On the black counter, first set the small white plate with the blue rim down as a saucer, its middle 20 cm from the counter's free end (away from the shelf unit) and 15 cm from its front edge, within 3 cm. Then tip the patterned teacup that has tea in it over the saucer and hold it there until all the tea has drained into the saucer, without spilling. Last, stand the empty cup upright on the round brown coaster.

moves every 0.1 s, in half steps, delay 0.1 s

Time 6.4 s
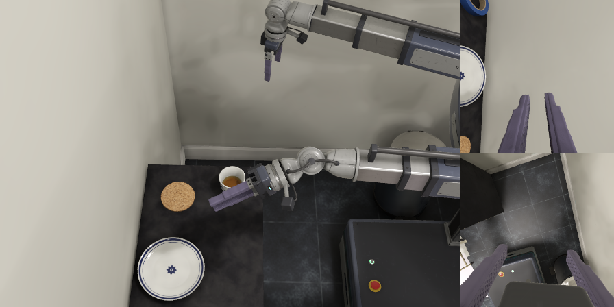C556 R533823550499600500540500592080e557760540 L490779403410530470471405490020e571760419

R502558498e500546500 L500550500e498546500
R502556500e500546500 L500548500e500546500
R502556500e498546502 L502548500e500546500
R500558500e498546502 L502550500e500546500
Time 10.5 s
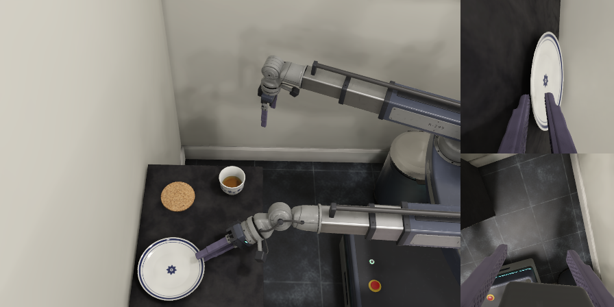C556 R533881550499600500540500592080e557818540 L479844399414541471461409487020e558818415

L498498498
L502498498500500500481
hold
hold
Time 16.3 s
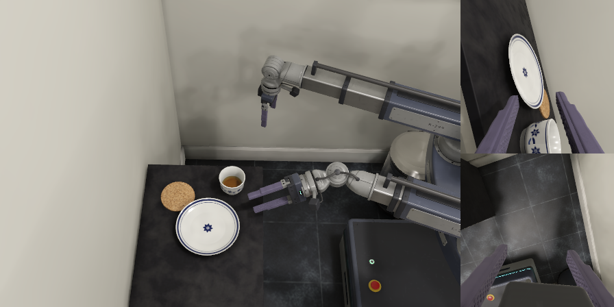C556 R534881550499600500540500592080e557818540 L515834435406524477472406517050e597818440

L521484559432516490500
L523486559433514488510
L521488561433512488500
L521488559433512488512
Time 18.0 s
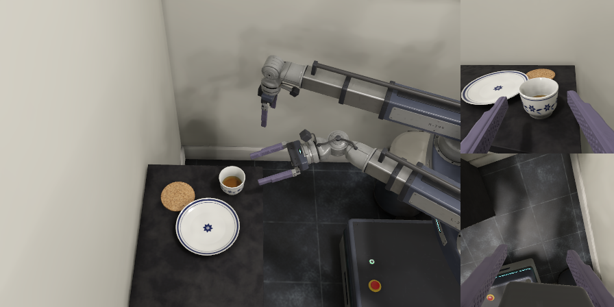C556 R534881550499600500540500592080e557818540 L517831461405521477477500597080e597818461

L462540490505500480500
L460536492505500482500
L462530490505500486500
L464520490503500490500
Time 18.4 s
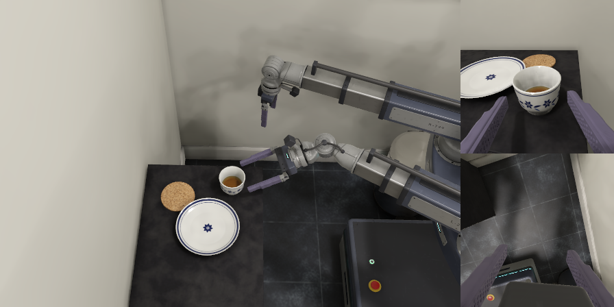C556 R533881550499600500540500592080e557818540 L509839460408533478477500597080e588818460

L466512490500500494500
L468506492500500496500
L470504492
L474502491500500498500
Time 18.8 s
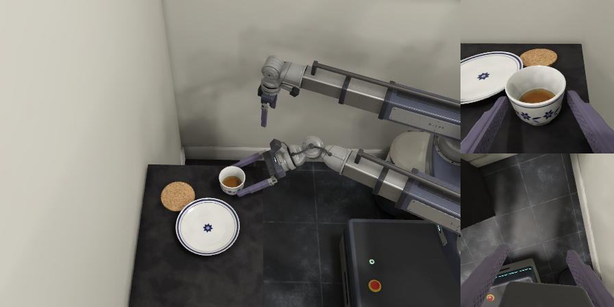C556 R533881550499600500540500592080e557818540 L502842458410538478477500597080e580818460

L478500493
hold
hold
L502498498502500500486
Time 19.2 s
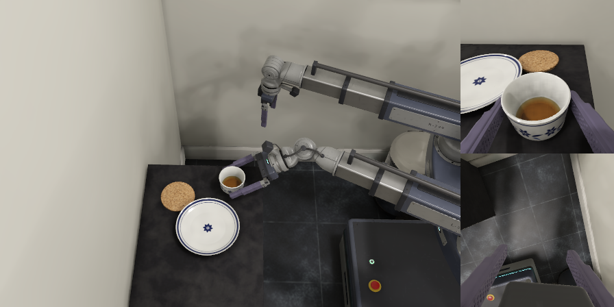C556 R533881550499600500540500592080e557818540 L498843457411539478477501597080e576818459

hold
L500498498
hold
hold
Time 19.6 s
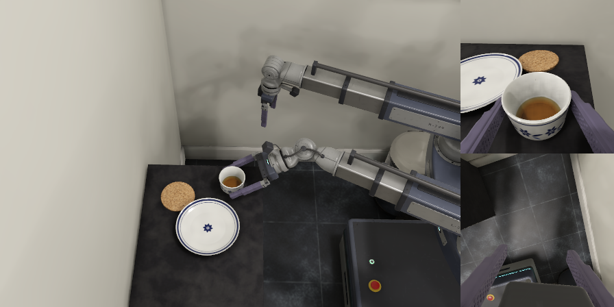C556 R533881550499600500540500592080e557818540 L498843457410539479477500597080e576818459

hold
hold
L502488498498500504493
L504478500497500510504
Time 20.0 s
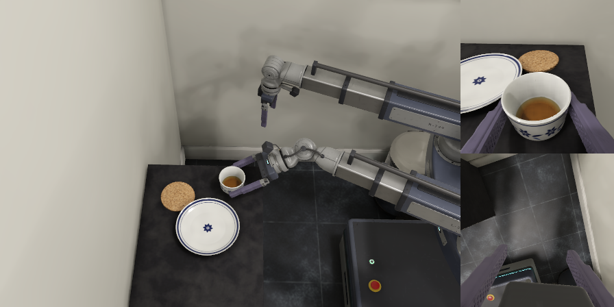C556 R533881550499600500540500592080e557818540 L498843457410539479477500597072e576818459

L506466502497500516500
L508458502495500518500
L510454503495500520500
L512452503495500522500
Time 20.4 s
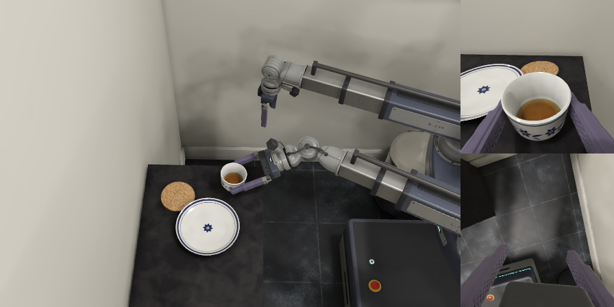C556 R533881550499600500540500592080e557818540 L498837457407530478477500597071e578818459

L512456501495500518500
L510466501497500514500
L506478500500500508500
L504490500500500504500
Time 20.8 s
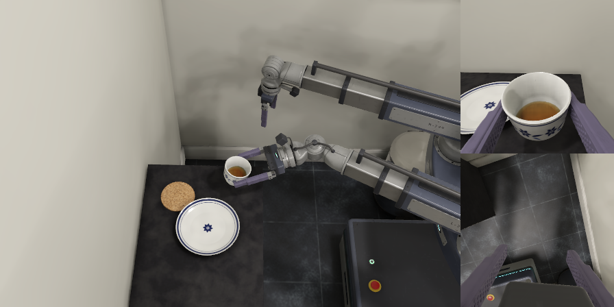C556 R533881550499600500540500592080e557818540 L501829458404518477477500597071e582818460

hold
hold
hold
L487498487506498502500
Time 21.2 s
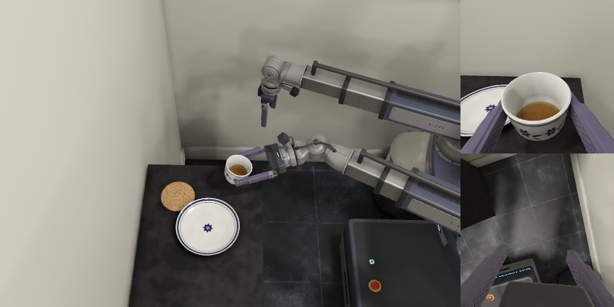C556 R533881550499600500540500592080e557818540 L501828458404516477477500597071e583818460

L473498475514498503500
L460498464520498505500
L454498457522496505500
L450498455526496505500
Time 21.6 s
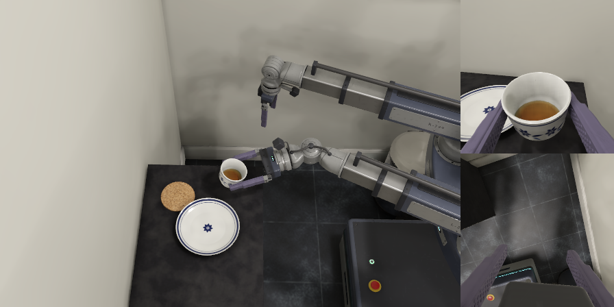C556 R533881550499600500540500592080e557818540 L496828454404516477476491597071e578818457

L448498453528496508500
L447498451528494508500
L447498451526494507500
L448498453528496508500
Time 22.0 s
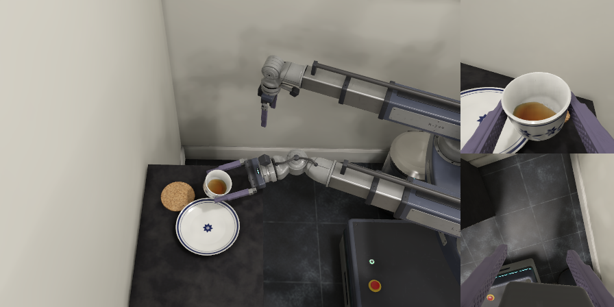C556 R533881550499600500540500592080e557818540 L486829446404516477474474593071e568818449

L452498455530496508500
L460498464530494506500
L471500472530494506500
L485502483532494506500
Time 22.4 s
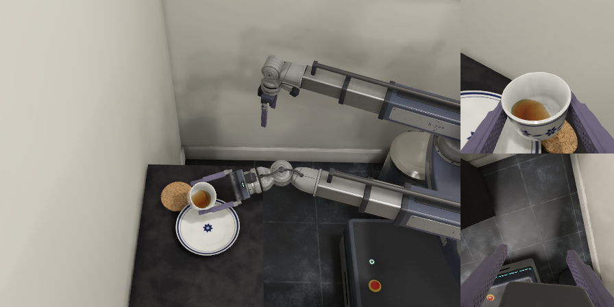C556 R533881550499600500540500592080e557818540 L476829436404516477472455585071e559818443

L495502490534494506500
L502502496534494506500
L504502498534494506500
L506500500532494506500
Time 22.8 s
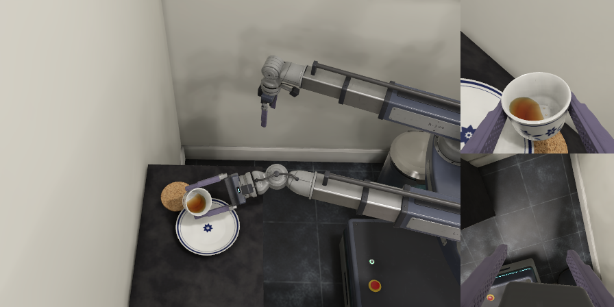C556 R533881550499600500540500592080e557818540 L473830433404518477471433568071e556818441

L506500500530494506500
L506498498528494506500
L504498496526494505500
L502498496524496505500
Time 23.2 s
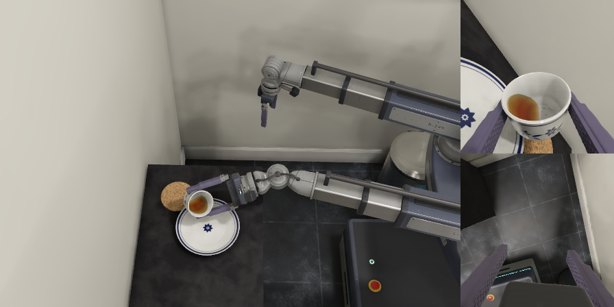C556 R533881550499600500540500592080e557818540 L473830433405519477472419551071e557818441

L502498496524496505500
L504496494524496505500
L504496496524496505500
L504498496524496505500
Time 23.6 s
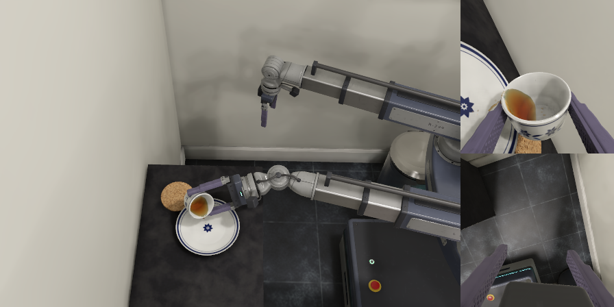C556 R533881550499600500540500592080e557818540 L474830432405519477474410535071e558818440

L504498496524494505500
L504496494524494505500
L504496494524496505500
L504498492524496505500
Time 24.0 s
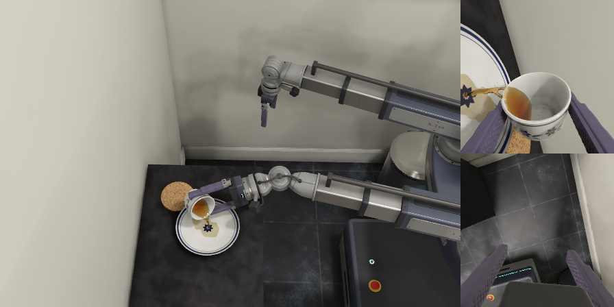C556 R533881550499600500540500592080e557818540 L475830432405519477477404518071e558818439

L504498492524496505500
L502496492524494505500
L504496492526494507500
L504498492528494508500
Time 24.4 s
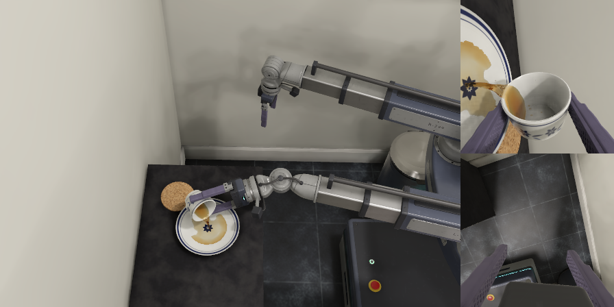C556 R533881550499600500540500592080e557818540 L475830430405519477480402500071e559818438

L506498492530494508500
L507498490530494508500
L507498488532494508500
L505498488532494508500
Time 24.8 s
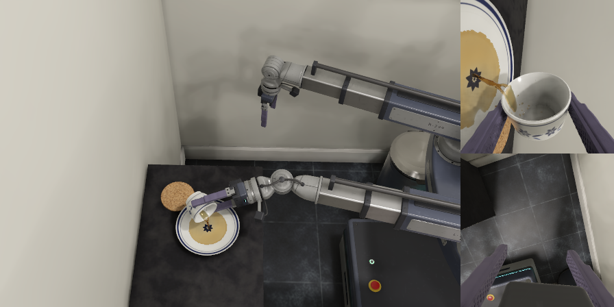C556 R533881550499600500540500592080e557818540 L476830429405519477485403482071e560818437

L505498490530494508500
L504496492524494505500
L504496494518496505500
L504498496510498503500
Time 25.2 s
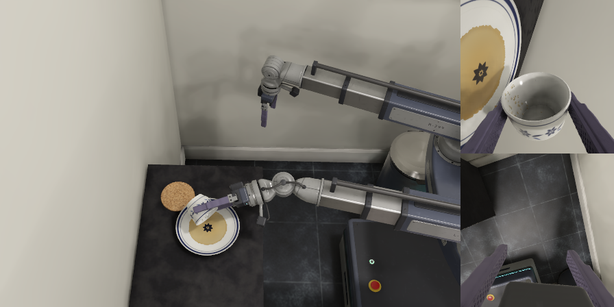C556 R533881550499600500540500592080e557818540 L477830427405519477491409460071e561818435

hold
hold
hold
hold
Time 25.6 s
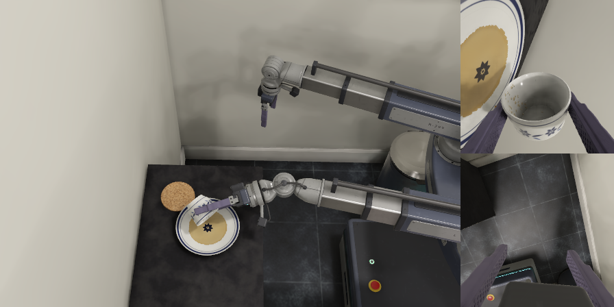C556 R533881550499600500540500592080e557818540 L477830426405519477493411455071e561818435

hold
hold
hold
hold
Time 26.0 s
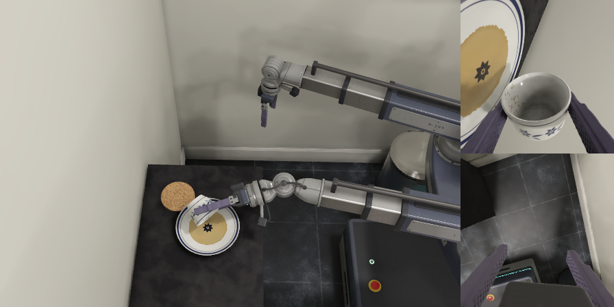C556 R533881550499600500540500592080e557818540 L477830427405519477493411455071e561818435

L498496504482504497500
L495494510462508492500
L493494514447510489500
L491494514439512487500
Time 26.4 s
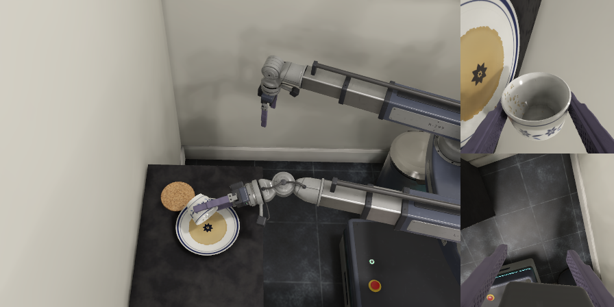C556 R533881550499600500540500592080e557818540 L477830428404519477490406467071e561818436

L491494516431514484500
L491494518429514484500
L489492519429514486500
L485494523431516486500
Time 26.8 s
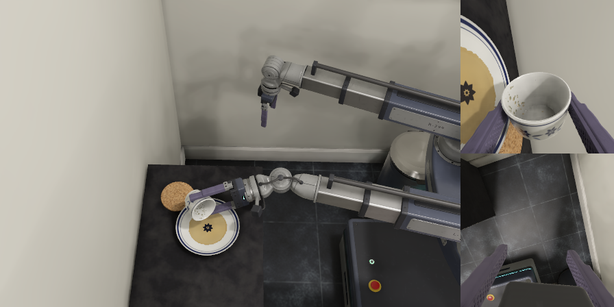C556 R533881550499600500540500592080e557818540 L475829431404518477479404515071e559818439

L481494527433518486500
L478496531435518486500
L476496535437520489500
L474496537437522489500
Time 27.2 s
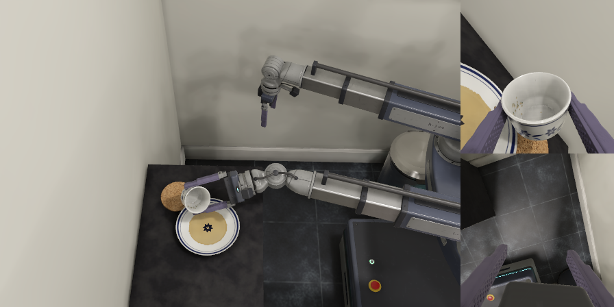C556 R533881550499600500540500592080e557818540 L471829437403517480475425561071e555818442

L474496537436522491500
L474496535438522493500
L476500535442522493500
L476506531446520491500
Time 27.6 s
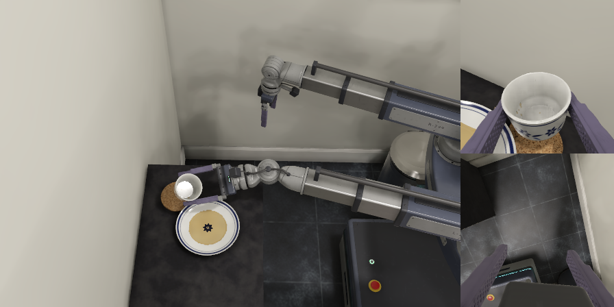C556 R533881550499600500540500592080e557818540 L465829445402516488483462591071e550818445

L477518523457516488500
L479528515469512482500
L484536505481506481500
L486540501491504479500
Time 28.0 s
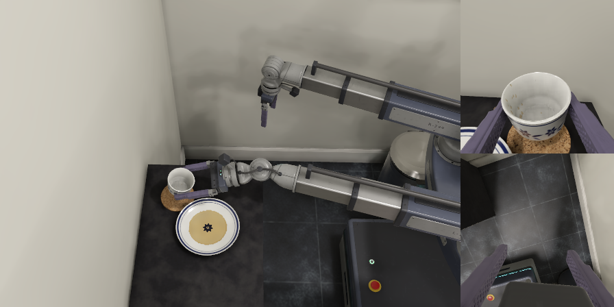C556 R533881550499600500540500592080e557818540 L461831449402521494492492599071e545818446

L490536499497502482500
L496528500499502486500
L500518498499500490500
L500510498498500494500
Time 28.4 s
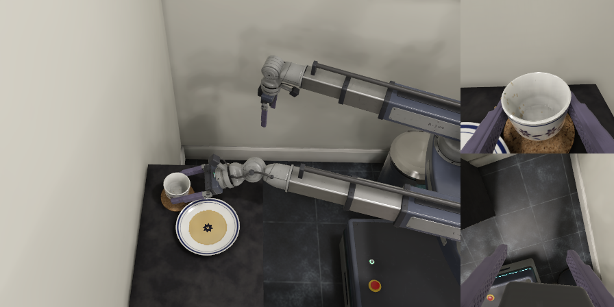C556 R533881550499600500540500592080e557818540 L458840450406534495494499600071e541818446

hold
hold
hold
hold
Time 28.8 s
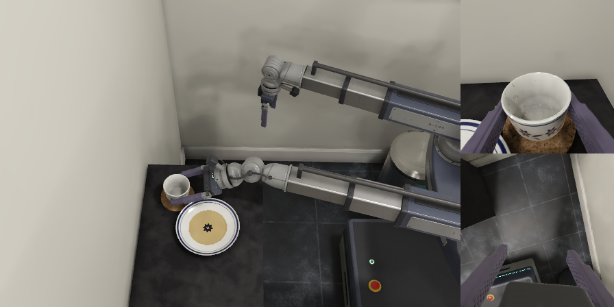C556 R533881550499600500540500592080e557818540 L458841450407536494494500600071e540818446

hold
hold
hold
L500498500500500500510
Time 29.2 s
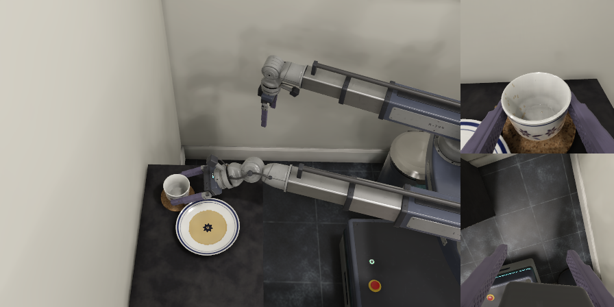C556 R534881550499600500540500592080e557818540 L458841450407536494494500600071e540818446

hold
hold
hold
hold
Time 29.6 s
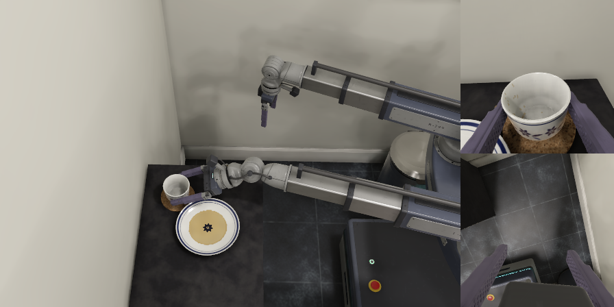C556 R534881550499600500540500592080e557818540 L457841450407537494494500600072e540818446

L502496498
hold
L510494499500500502500
L522488499500500504500
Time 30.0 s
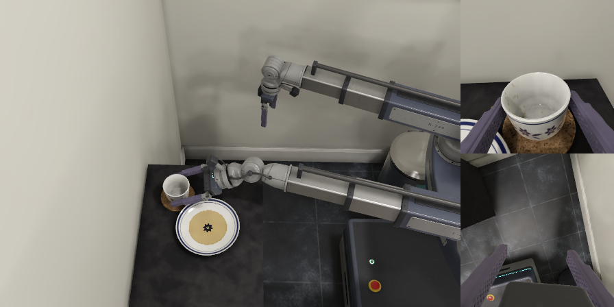C556 R533881550499600500540500592080e557818540 L458841450407537494494500600080e540818446

L536482502500500508500
L542476502499500510500
L542466502499500516500
L540454502499500522500
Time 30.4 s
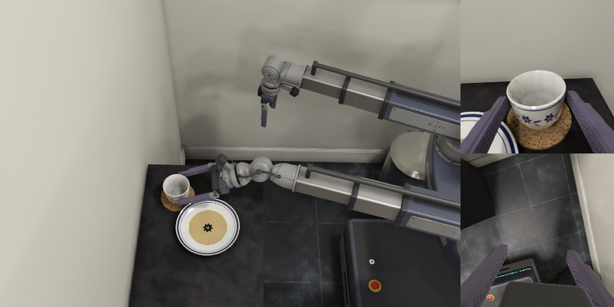C556 R533881550499600500540500592080e557818540 L464838450405532494494500600080e547818446

L540440502498500528500
L538430500498500532500
L536424500498500534500
L534424502498500534500
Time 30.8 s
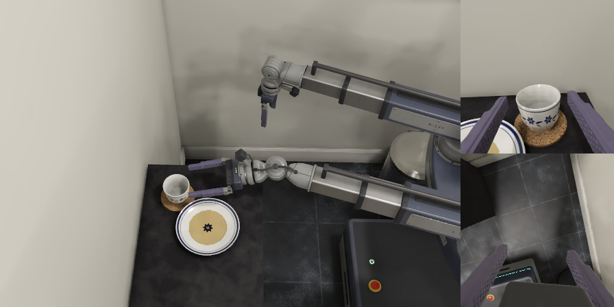C556 R533881550499600500540500592080e557818540 L472828451401515494494500600080e557818446

L528432502498500530500
L522446501499500524500
L514464501499500516500
hold
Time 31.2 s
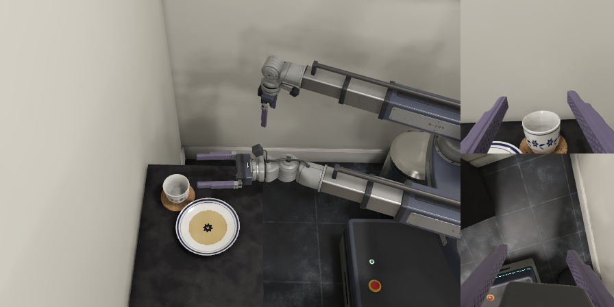C556 R533881550499600500540500592080e557818540 L478815451400494494494500600080e564818446

hold
hold
hold
hold
